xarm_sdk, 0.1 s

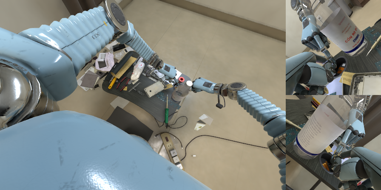R 693 -121 302, 9 -8 -99, 13 99 -7, 0, tips 34 119 86, 32 168 127, 6 63 69, -9 58 62, -21 58 56. L 685 51 301, 12 9 -99, -23 97 6, 0, tips 34 -119 86, 32 -167 127, 6 -62 69, -9 -58 63, -21 -58 57. Camera 277 29 925, 31 19 -93, 52 -86 0
right.set_servo_cartesian([693.1, -121.1, 301.5, -175.8, 5.8, 173.0])
right.set_gripper_position(0)
right.move_thumb(34.2, 119.3, 85.6)
right.move_index(32.3, 167.7, 126.7)
right.move_middle(6.0, 62.6, 69.2)
right.move_ring(-9.2, 58.0, 62.4)
right.move_little(-21.1, 57.8, 56.3)
left.set_servo_cartesian([684.9, 51.0, 300.9, 176.6, 8.2, -166.9])
left.set_gripper_position(0)
left.move_thumb(34.1, -119.1, 85.8)
left.move_index(32.1, -167.0, 127.1)
left.move_middle(5.9, -62.1, 68.5)
left.move_ring(-9.0, -58.3, 62.7)
left.move_little(-21.1, -58.1, 56.8)

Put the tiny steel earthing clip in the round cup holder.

right.set_servo_cartesian([692.1, -116.9, 290.7, -176.2, 5.8, 173.0])
right.move_thumb(34.0, 119.1, 86.2)
right.move_index(33.6, 175.1, 121.7)
right.move_middle(6.0, 62.7, 68.5)
right.move_ring(-9.6, 57.9, 63.2)
right.move_little(-20.4, 57.9, 56.0)
left.set_servo_cartesian([684.9, 47.4, 290.5, 177.2, 8.1, -166.9])
left.move_thumb(33.9, -118.5, 85.1)
left.move_index(33.1, -175.1, 121.5)
left.move_middle(5.9, -62.1, 68.4)
left.move_ring(-9.2, -58.5, 62.3)
left.move_little(-20.5, -58.0, 56.9)
